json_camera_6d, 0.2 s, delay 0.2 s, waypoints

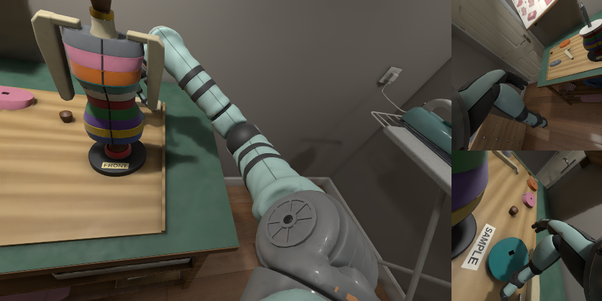R -279 -139 576, -27 68 69, -95 -30 -8, 81, tips 13 -28 93, 18 105 94, 3 106 95. L -422 121 -225, -39 57 72, 69 70 -18, 74, tips 13 4 104, 18 -83 105, 4 -83 106. Base. Head -57 34. Camera 451, 27 -69 -68
{"right": {"position": [-0.279, -0.139, 0.576], "rotation": [-0.151, 0.673, -0.724, -0.952, -0.296, -0.077], "gripper": 0.081, "thumb": [0.013, -0.028, 0.093], "index": [0.018, 0.105, 0.094], "middle": [0.003, 0.106, 0.095]}, "left": {"position": [-0.422, 0.121, -0.225], "rotation": [0.607, -0.423, 0.672, 0.690, 0.700, -0.182], "gripper": 0.074, "thumb": [0.013, 0.004, 0.104], "index": [0.018, -0.083, 0.105], "middle": [0.004, -0.083, 0.106]}, "base": [0.000, 0.000, 0.000], "head": [-1.001, 0.599]}

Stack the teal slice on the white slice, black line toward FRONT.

{"right": {"position": [-0.273, -0.147, 0.581], "rotation": [0.089, 0.790, -0.607, -0.958, -0.098, -0.269], "gripper": 0.080, "thumb": [0.013, -0.015, 0.100], "index": [0.018, 0.086, 0.105], "middle": [0.003, 0.085, 0.105]}, "left": {"position": [-0.423, 0.122, -0.225], "rotation": [0.606, -0.421, 0.675, 0.689, 0.701, -0.182], "gripper": 0.074, "thumb": [0.012, 0.004, 0.104], "index": [0.018, -0.082, 0.105], "middle": [0.004, -0.082, 0.106]}, "base": [0.000, 0.000, 0.000], "head": [-0.993, 0.597]}
